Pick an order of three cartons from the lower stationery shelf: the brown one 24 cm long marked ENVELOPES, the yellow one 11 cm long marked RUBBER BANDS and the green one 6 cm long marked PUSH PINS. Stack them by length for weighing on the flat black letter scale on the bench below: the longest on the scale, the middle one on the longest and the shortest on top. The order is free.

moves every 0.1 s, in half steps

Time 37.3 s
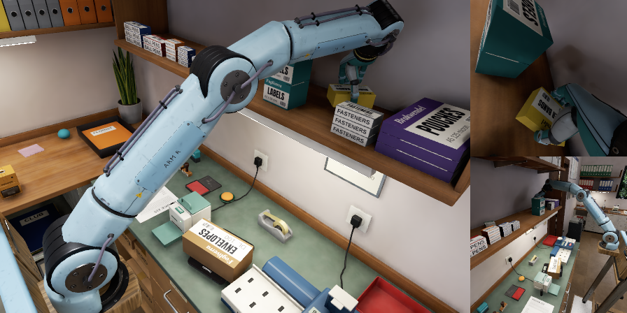C533 R582579467518598503496498600071t516506625i521595627m504591626r487590621l472591609e496548394

R469440492508524494500
R457432481510530492500
R439426462513534491500
R423424444513538491500
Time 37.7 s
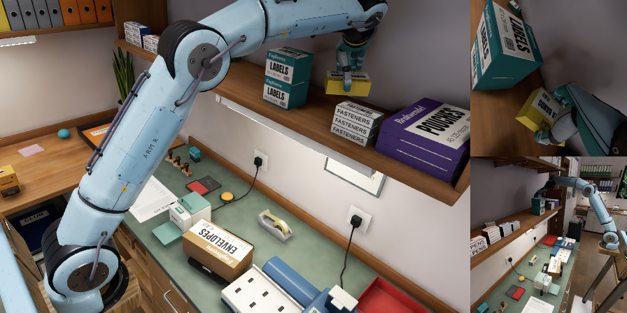C533 R575568464523597505513492599071t516506625i521595627m504591626r487590621l472591609e484537389

R409432424512540493500
R400444414512540493500
R398462405512538495500t498513499i500501500m500492499
R395476400509534496500
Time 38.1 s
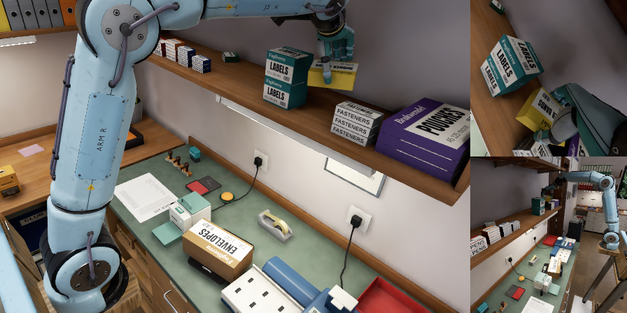C533 R560560449528596506535484592072t516506625i521595627m504591625r487591621l472591609e459522376

R395494400507530498500
R394512404506526499500i500498500r501497500
R395538415506522501500
R399560426503518503500
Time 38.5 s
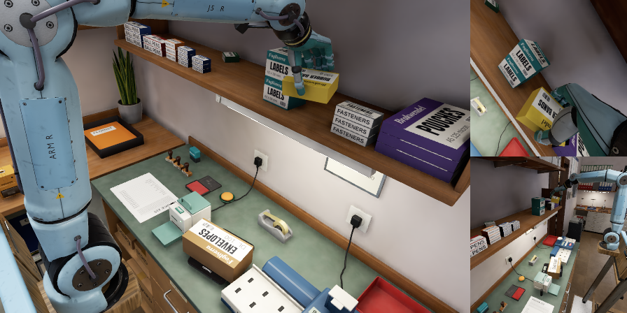C533 R543563434529596506548480585071t516506625i521594627m504591625r488591621l472591609e437517359

R408586447501516504500
R418604465501514504500
R430620485501512504500
R439626497499508506500
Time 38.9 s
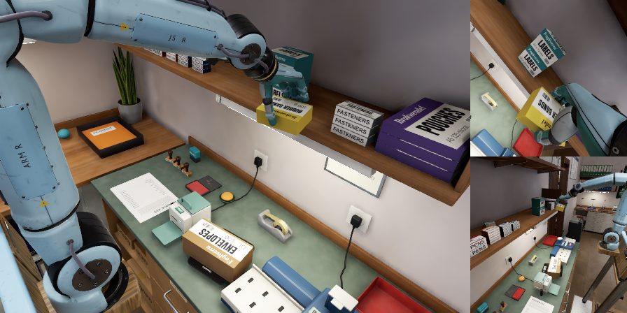C533 R529581428527596504556481581071t516506625i521594627m504591625r488591621l472591609e425517350

R446630509499506506500
R452630519497504505500
R455632526497504505500
R456632528496502507500
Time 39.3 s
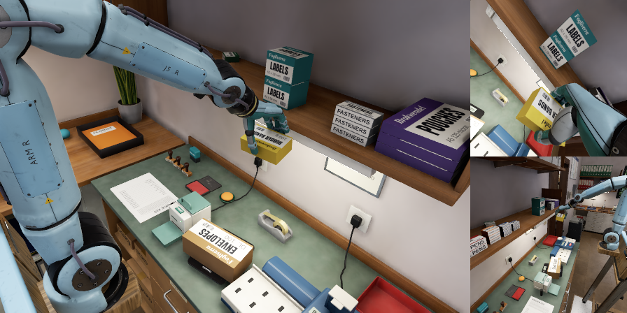C533 R521603431524597502558484580071t516506625i521594627m504591625r488591621l472591609e427517352

R457632531496500507500
R457630533496500507500
R458624535496498507500
R461616534494498507500
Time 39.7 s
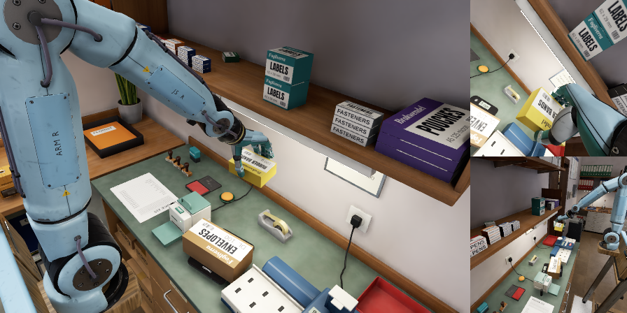C533 R514625437520598500559488580071t516506625i521594627m504591625r488591621l472591609e435517360

R459614533495496505500
R456618535493496504500
R454624536493496504500
R452628536495496505500e588534594
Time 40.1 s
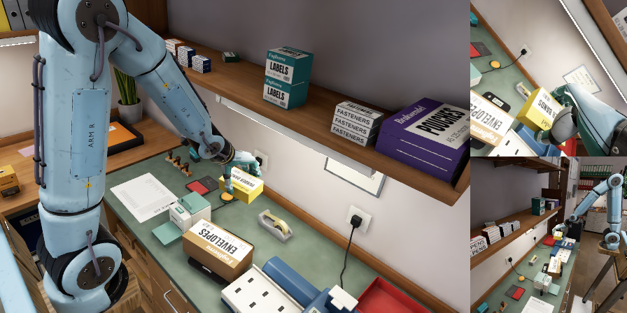C533 R507645442517598496557493582071t516506625i521594627m504591625r488591621l472591609e447520373

R452630536495496505500
R453630534495496505500
R454628536495496505500
R455630534495496503500
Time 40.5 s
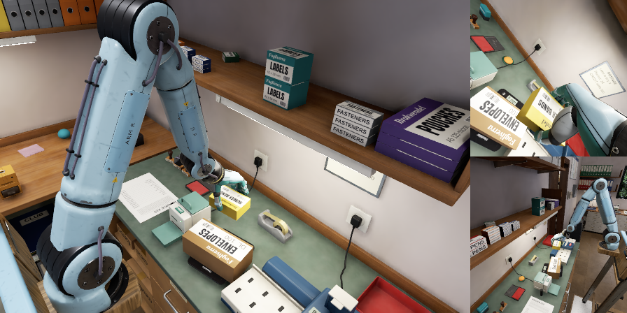C533 R500668448515599493555497583071t516507625i521594627m504591625r488591621l472591609e462528391

R457626533496496501500
R460622527496498501500
R465612524
R471602518498500500500t497512499i500501500r500497500
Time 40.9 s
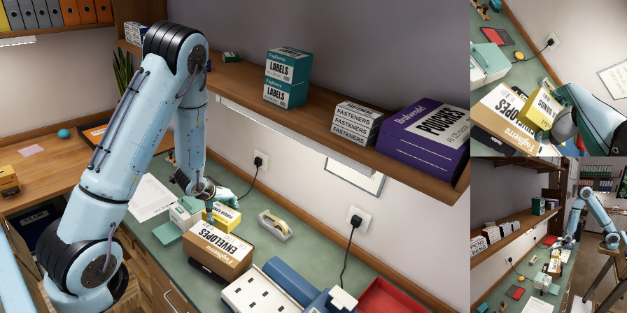C533 R494688453514599491554500584071t516507625i521594627m504591625r488591621l472591609e473542411

R478588513
R485574509
R490558506t498512500i500497501
R494546501
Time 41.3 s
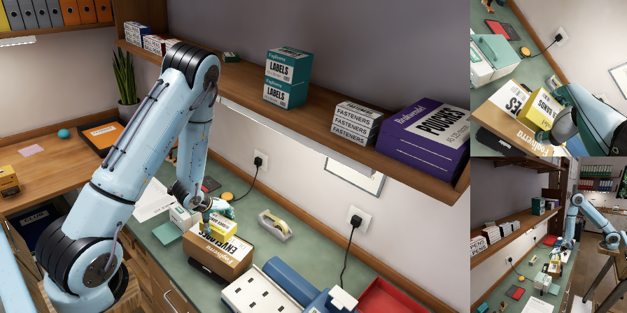C533 R491701455514599491554500584072t514506624i521595627m504591625r488591621l472591609e479554422

R496530499e520532517
hold
hold
Rt500513500i500499500
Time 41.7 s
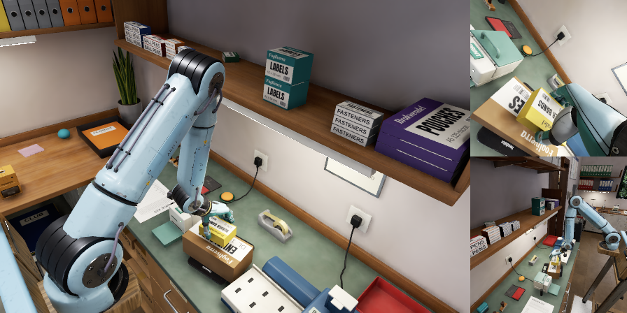C533 R491704455514599491554500584072t514506625i521594627m504590625r488590621l472591609e481559425

hold
hold
R498504500
R498510500
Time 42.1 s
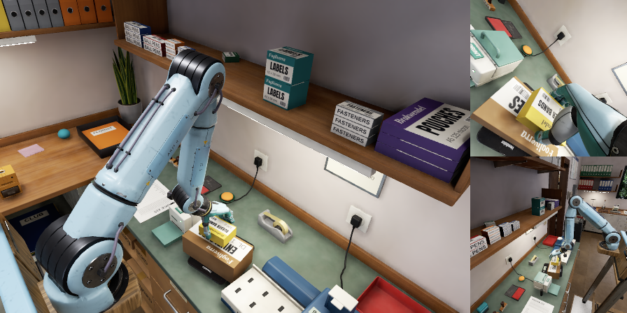C533 R491704455514599491554500584071t515506625i521594627m504590625r488590621l472591609e481559425

R498520500501502502500
R497524497503504503500
R497526497
R498524500
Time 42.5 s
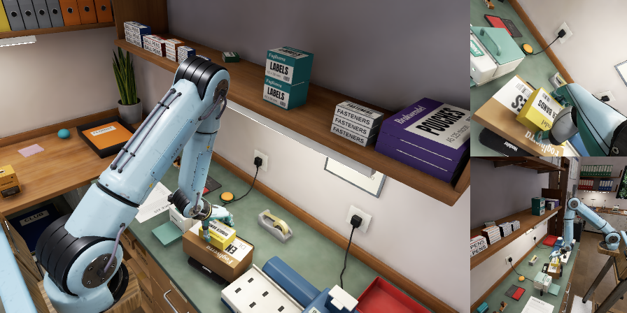C533 R491708455513599492556499583071t515506625i521594627m504590625r488590621l472591609e484563426

R498522500
R498518500
R499514498
R498510500
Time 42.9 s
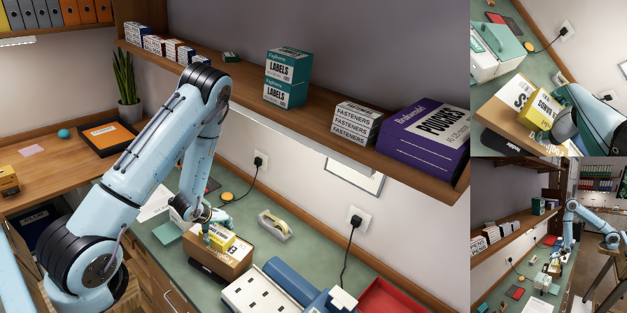C533 R491712455513599492556499583071t515506625i521594627m504590625r488590621l472591609e485567428

Rt501513500r499497501
hold
hold
R499502498500500502500t500510500m501494500r500498500
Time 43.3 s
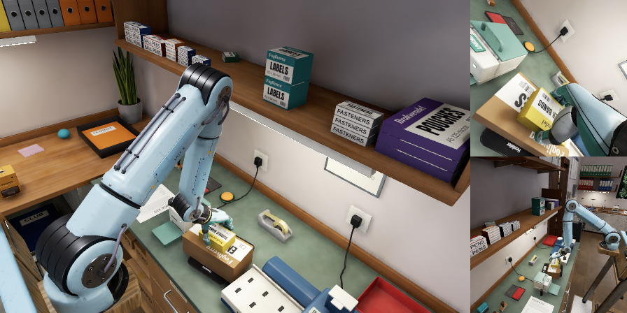C533 R491712455513599492556499583071t515506625i521594627m504590625r487590622l472591609e485567429

Rt500503500i500499500m500498500r500499500
Rt500499500i500501500m500501500r500501500
Rl500501500
Rt500499500i500501500m500501500r500501500l500502499
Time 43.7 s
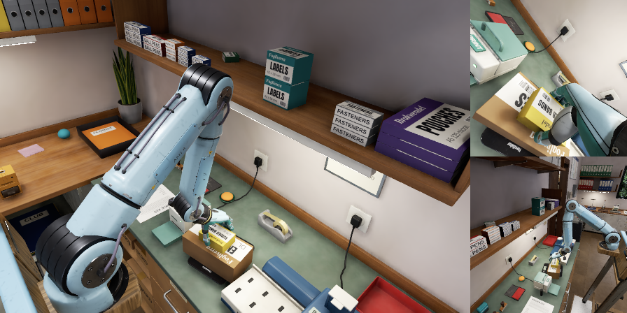C533 R491713455512599492556500583075t515504625i521596627m504592625r487592622l473591608e486567429

Ri500501500m500501500r500501500
Rt500497500i500503500m500503500r500503500l500504498
Rt500491500i500508498m500508500r500508500l500507497
Rt500491500i500510497m500507500r501508500
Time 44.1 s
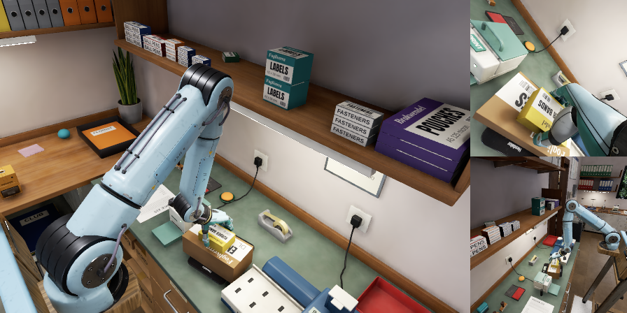C533 R491713455512599492556500583086t515498625i521602626m504597625r487597622l474593608e486568429

Ri500509497l499506497
R498494500i500504499l499506497
R498484500t500499500i500499500
R496468501
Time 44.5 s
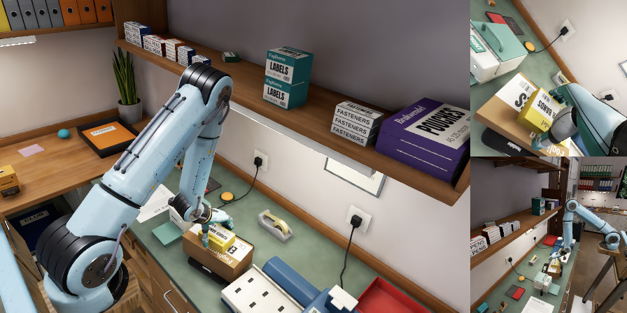C533 R490712455512599492556500583094t515494625i521606624m504600625r488600622l473596606e486567428

R493448504i500498501
R485428509502496499500i500498501
R478408513502492499500
R470392520504488499500i500497501
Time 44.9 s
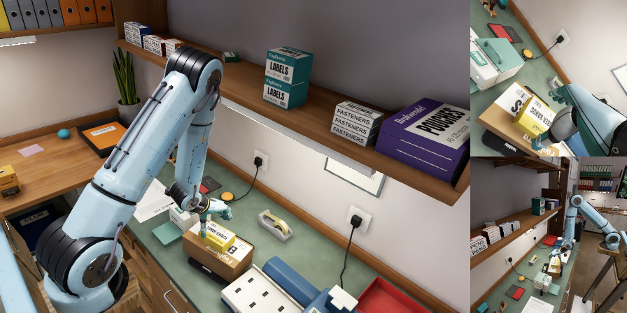C533 R488699457513599493553499585093t515494625i521604625m504600625r488600622l473597606e480557424

R463378526506484501500i500497501
R458372529506482501500i500497500
R455368532508482500500i500497500
R452368536508482500500
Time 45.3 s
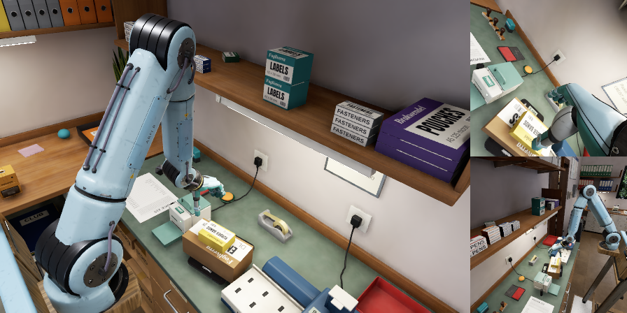C533 R481678462513599499545495589091t515494625i521600625m504600625r488600622l473597606e467539410

R452368538510482500500
R453370542510480502500
R454370544510482502500
R456370545510482500500
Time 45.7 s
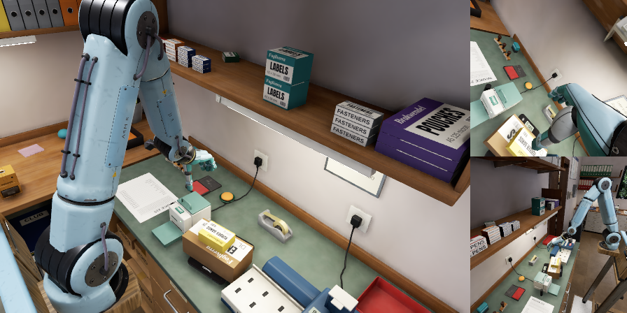C533 R474657469512599505535491593091t515494625i521599625m504600625r488600622l473597606e454527394

R456370547512482501500
R455370549512482501500
R458372552512484503500
R460372554512484503500
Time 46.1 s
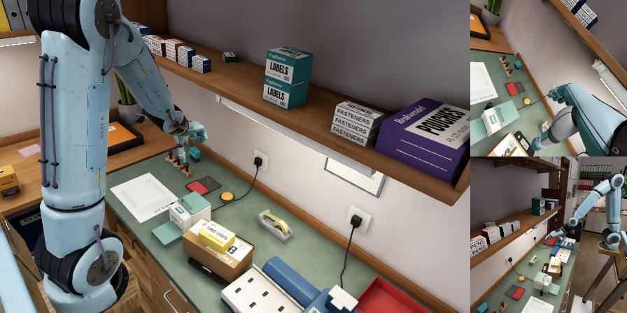C533 R467635478511599513526485595091t515494625i521599625m504600625r488600622l473597606e443521381

R463372557514486503500
R467372560514486501500
R470374563514486501500
R473374568514486501500
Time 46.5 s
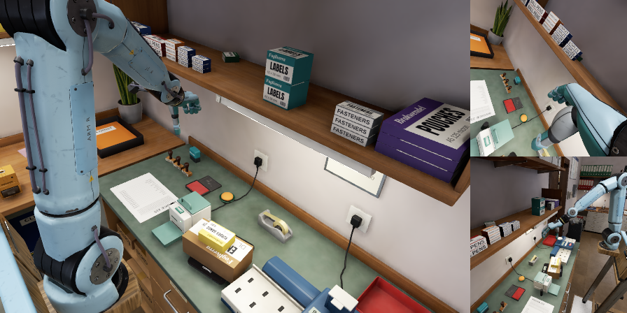C533 R461614489508597521518477596091t515494625i521599625m504600625r488600622l473597606e437519373

R476376570514488501500
R482378574514488501500
R487380577514488501500
R494382583514490503500
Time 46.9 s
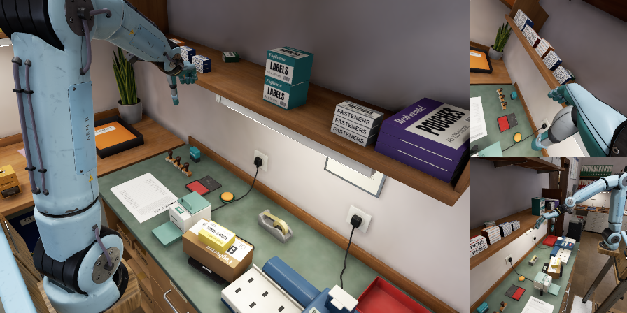C533 R459594502505595529511470595091t515494625i521599625m504600625r488600622l473597606e437519373

R501386587514490503500e509508539
R508392593514492501500
R515400598514492501500
R522408604514494501500
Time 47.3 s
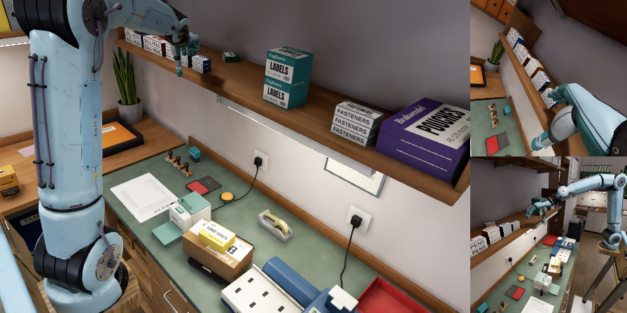C533 R460576518502593536507463593091t515494625i521599625m504600625r488600622l473597606e439520380

R530418610514494501500
R537430616514496501500
R545444620514498501500
R548460623512498501500
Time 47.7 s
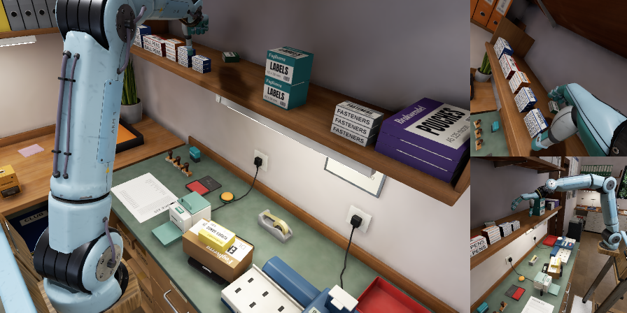C533 R466565538501590543505457590091t515494625i521599625m504600625r488600622l473597606e444526396

R553478626512500501500
R555494627512500501500
R556510625512502501500
R555522619510504500500
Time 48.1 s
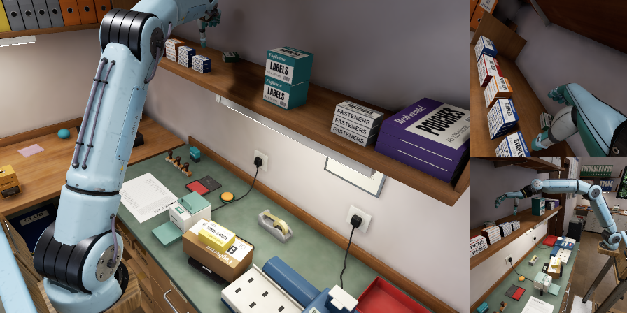C533 R476564560500588548506452588091t515494625i521599625m504600625r488600622l473597606e452538416

R552532607510504500500
R545538595508504500500
R536536579508504500500
R529534565506504499500
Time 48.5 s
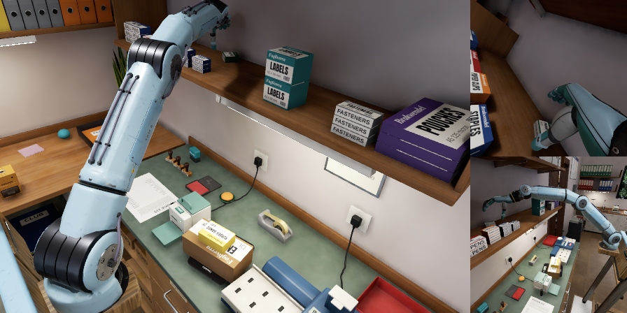C533 R483570576501586551508449585091t515494625i521599625m504600625r488600622l473597606e457555434

R521526548504504499500
R516520535
R508512518
R504504507502502500500
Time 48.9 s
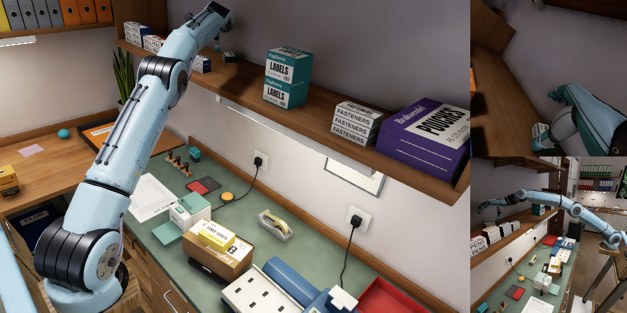C533 R486574582502585552509448585091t515494625i521599625m504600625r488600622l473597606e459567442

hold
hold
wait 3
R499498496
R499496494
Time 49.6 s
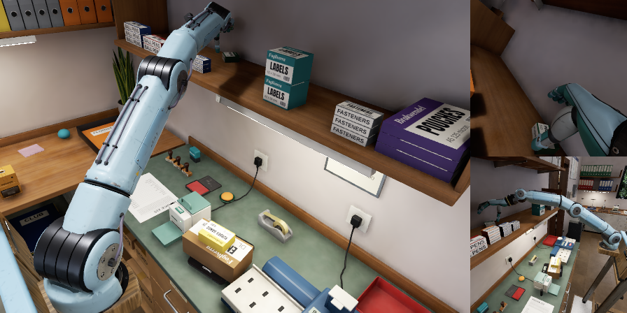C533 R486574582502585553509447584091t515494625i521599625m504600625r488600622l473597606e459567442

hold
hold
hold
Rt512505500i500497500m500496500r500496500l499500500
Rt517514500
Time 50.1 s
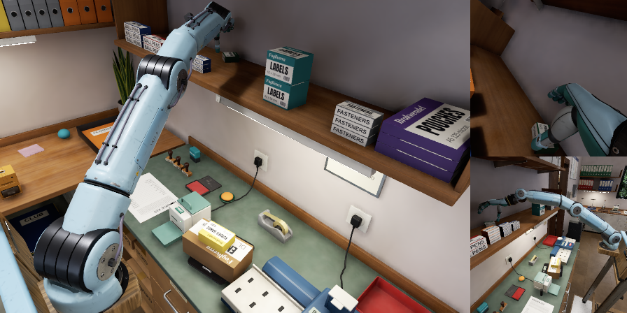C533 R486574582502585553509447584089t517495625i521599625m504599625r488600622l473596606e459566442

Rt516528501i500497500
Rt512530499
Rt509533494
Rt507534489
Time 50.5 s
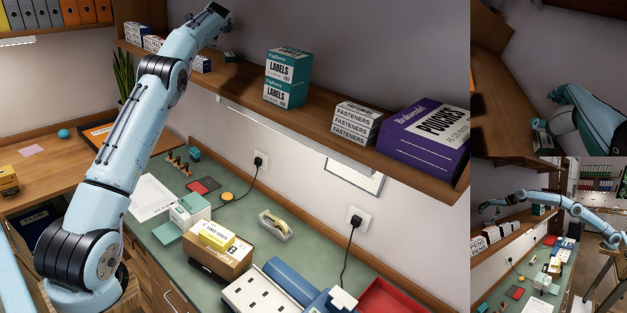C533 R486574582502585553509447584054t536527624i521596625m504596625r488597622l473594607e459566442

Rt504532486
Rt501529482
Rt498526480
Rt497523478
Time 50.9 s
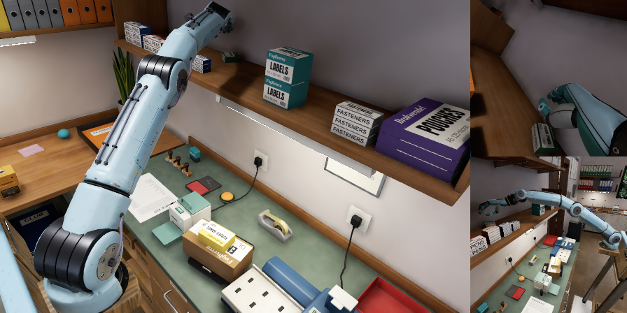C533 R486574582502585553509447584016t539565605i521596625m504596625r488597622l473595607e459566442

Rt497518482
Rt499510488l499502499
Rt505505492
Rt504501497
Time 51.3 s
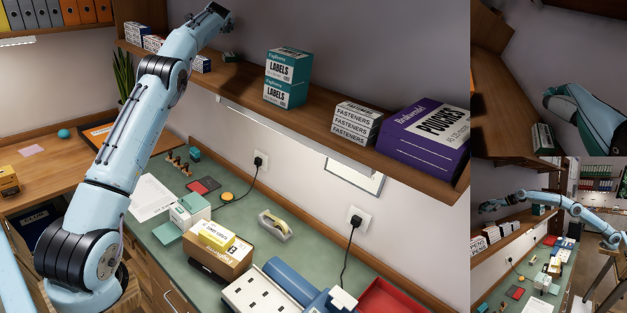C533 R486574582502585553509447584000t540583586i521596625m504596625r488597622l472597606e459566442

R500500498t503501498
R502506499t503501498l500499501
R506516501t503501498
R511528505t503501498l501500500
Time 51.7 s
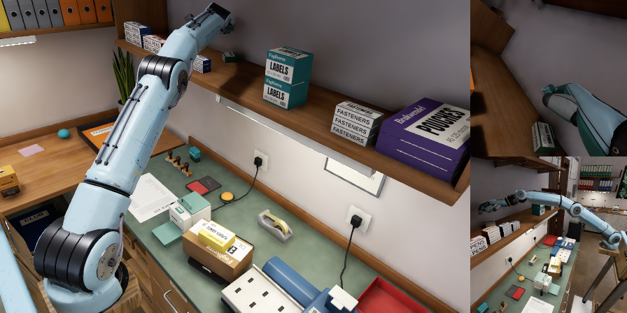C533 R487575582502585553509447584000t544584583i521596625m504596625r488597622l472596606e459566442

R514538510t503500498l500501500
R518546513t502500499
R518550513t500500499
R518552511
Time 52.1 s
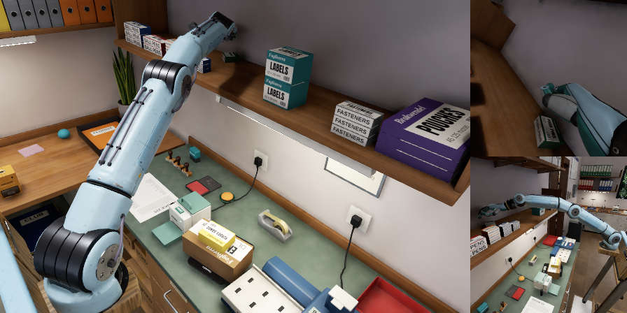C533 R489583584502585553509447584000t547585581i521596625m504596625r488597622l472596607e461570444

R516548510
R515544508
R511538507t499500499
R509532504
